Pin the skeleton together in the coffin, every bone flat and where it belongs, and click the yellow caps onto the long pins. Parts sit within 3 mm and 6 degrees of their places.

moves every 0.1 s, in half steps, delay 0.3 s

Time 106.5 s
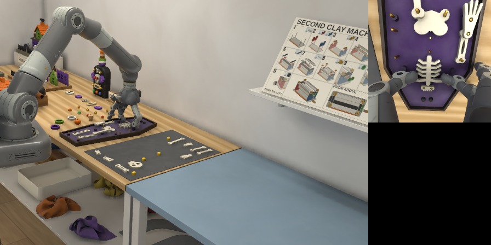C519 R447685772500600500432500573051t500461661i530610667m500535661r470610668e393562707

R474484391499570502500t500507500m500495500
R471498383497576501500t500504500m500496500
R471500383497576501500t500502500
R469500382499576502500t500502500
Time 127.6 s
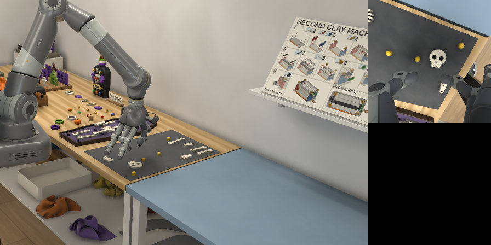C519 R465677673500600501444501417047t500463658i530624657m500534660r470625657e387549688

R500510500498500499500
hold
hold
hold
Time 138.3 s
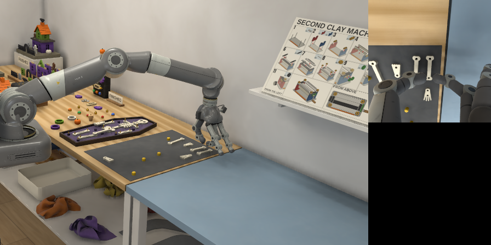C519 R536682711500600500564500423013t500481658i530624658m500517660r470625657e441599692

hold
hold
R500510500
R500520500500502500500
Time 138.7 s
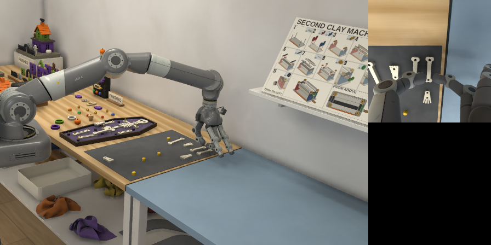C519 R536683711500600500564500423013t500481658i530624658m500517660r470625657e440598692

R500526500
R500526500
R500520500
R500512500
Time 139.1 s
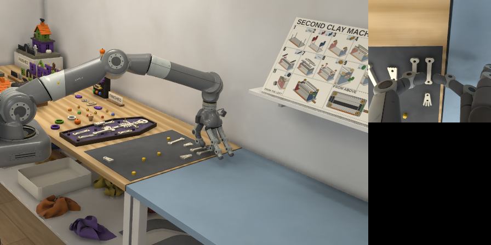C519 R536686711500600500563500423013t500481658i530624658m500517660r470625657e441599693

hold
hold
R500500500t500504500m500496500
Rt500505500m500495500
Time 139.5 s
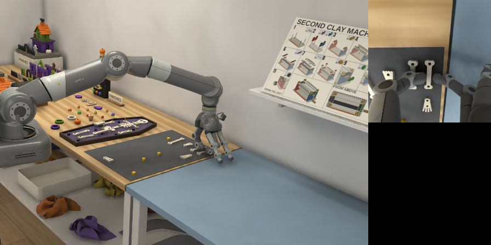C519 R536690711500600500564500423013t500481658i530624658m500517660r470625657e441601693

Rt500505500m500495500
Rt500504500m500495500
Rt500504500m500495500
Rt500500499i500500499m500498499r500499501
R500500500i500497502m500497497r500494505
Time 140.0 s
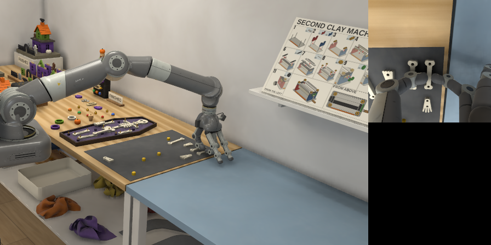C519 R536690711500600500564500423004t500485658i530624658m500513660r470625657e441601693

R500494500i500496503r500493506
R500480500t500503498i500498502m500496498r500492506
R500464500r500492506
R498454499
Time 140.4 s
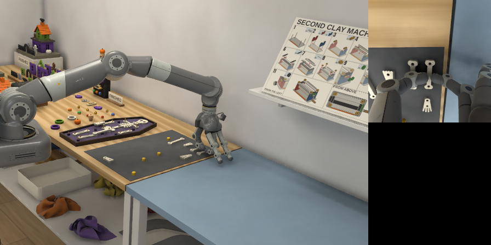C519 R536690711500600500564500423003t500485659i530620661m500512660r470623658e441600693

R498452499i500501499r500495504
R500458500
R500478500
R500494500
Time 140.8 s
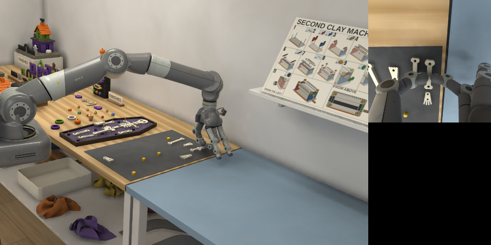C519 R536683711500600500564500423003t500485658i530617664m500512660r470614665e440598692

hold
hold
R493486505
R480474513
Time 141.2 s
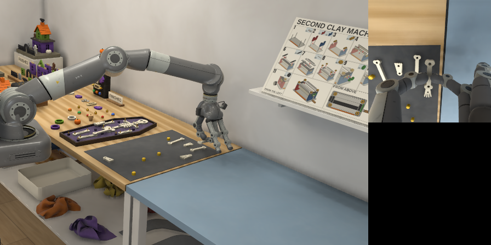C519 R536677711500600500564500423003t500485658i530614666m500512660r470611668e440596692

R450470533500504500500
R422476553500508500500
R404486566497508501500
R398496570499510502500
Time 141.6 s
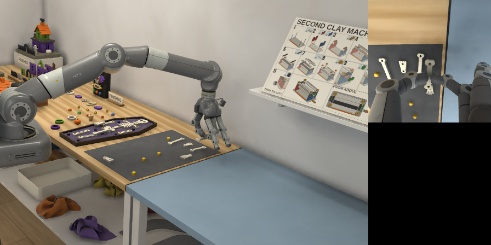C519 R533674713500600500563500422003t500485658i530614666m500512660r470611668e438593693

R396500569500510500500
R396498569500508500500e419456538
R395498571499508502500e422466535
R398500570499510502500
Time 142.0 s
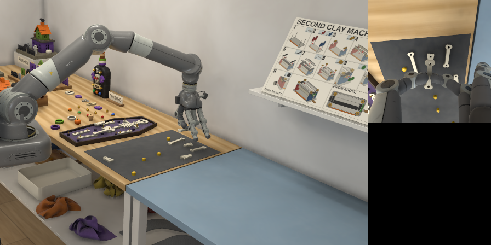C519 R509671730500600500556500417003t500485658i530614666m500512660r470611668e417575703

R399500568499510502500
R396500569499508502500
R396500569499508502500
R396498569500510500500
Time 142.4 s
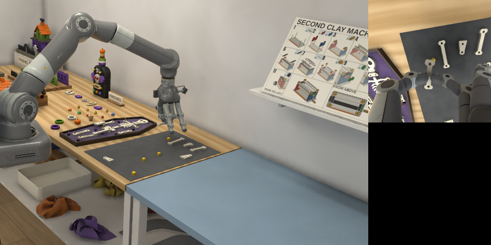C519 R489671743500600501551500414003t500485658i530614666m500512660r470611668e404569708

R399498568500510500500
R398500570499508502500
R398504570499508502500
R399506568500508500500
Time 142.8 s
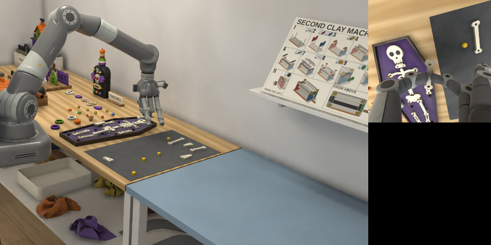C519 R463671761501600500544500410003t500485658i530614666m500512660r470611668e385563712

R411520558500508500500
R428536547499506502500
R459540529501504503500
R486534511
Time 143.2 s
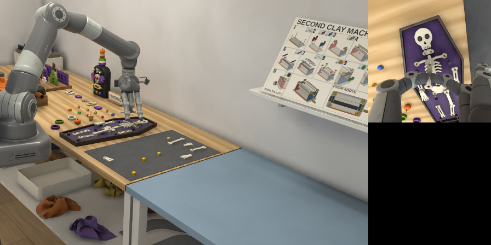C519 R441673775501600500538499407003t500485658i530614666m500512660r470611668e373563716

R497522501
R500510500
hold
hold
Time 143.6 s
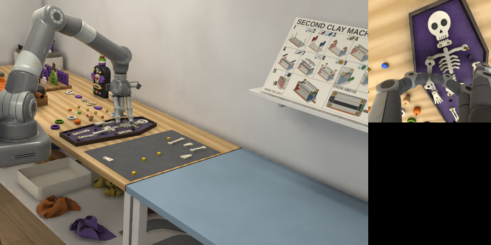C519 R435681779500600500536500407003t500485658i530614666m500512660r470611668e372566719

R501500498
hold
R500500500
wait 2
R500504500
R500506500
R500508500
R501508498
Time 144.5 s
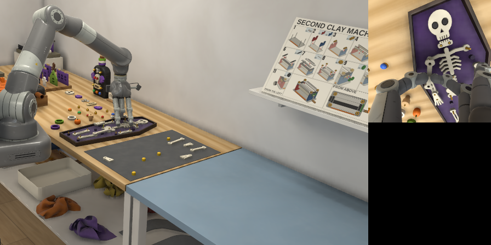C519 R435681779500600500536500407003t500485658i530614666m500512660r470611668e372566719

R501508498
R500510500
R500510500
R500510500
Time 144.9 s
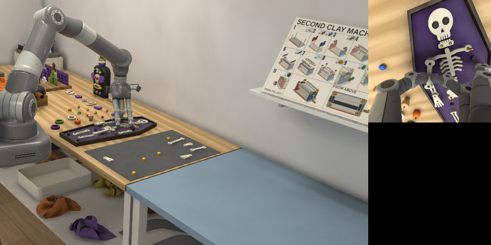C519 R435683779500600500536500407003t500485658i530614666m500512660r470611668e372567720

R500506500
R500504500
hold
hold
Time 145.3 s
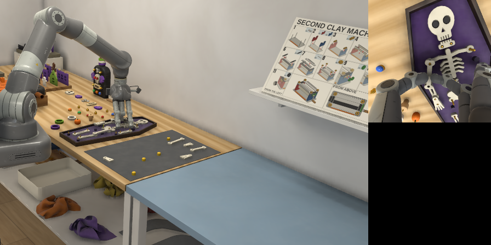C519 R435685779499600500536500407003t500485658i530614666m500512660r470611668e372568721

hold
Rt500502499i500501499m500498499
R500498500t500501500i500501500m500499500
Rt500498500i500501500m500502500
R500496500t500497500m500503500
Rt500495500i500501499m500505500r500501499
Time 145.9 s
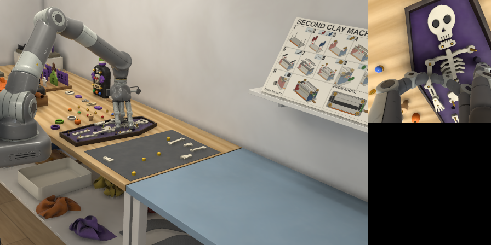C519 R435686779500600500536500407003t500485658i530613667m500512660r470611668e372568721

Rt500497500i500505496r500507495
Rr500510492
Ri500509493r500510492
R500498500r500507494
